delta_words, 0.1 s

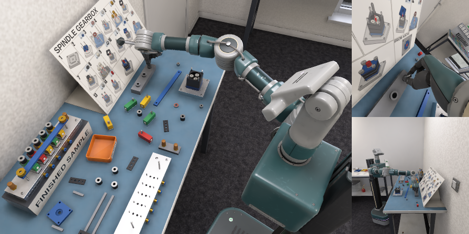R -119 860 982, -1 100 -1, 13 1 99, 0, tips 15 38 124, 16 56 125, 6 44 69, -10 40 61, -21 39 55. Base. Camera 915, 0 79 61, 100 0 0

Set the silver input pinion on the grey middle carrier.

R right 0t500506498i501493498m500500497r500501498l500501498 B500500500
